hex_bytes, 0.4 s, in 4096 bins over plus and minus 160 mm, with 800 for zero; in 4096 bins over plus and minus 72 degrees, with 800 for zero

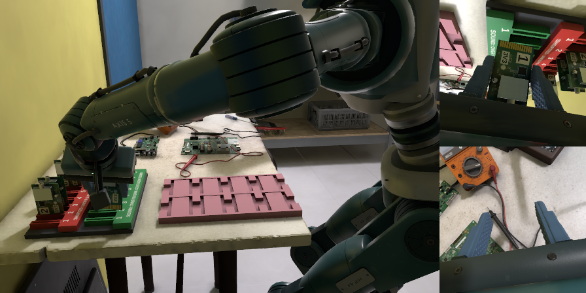R -21 274 1257, -56 72 41, 61 2 80, 58. L -215 311 649, -12 79 61, -99 -11 -6, 49. Base. Camera 1116, -1 33 94, 100 2 0

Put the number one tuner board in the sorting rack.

8008008008008008007928958D28547EF76F7FBA59800800800
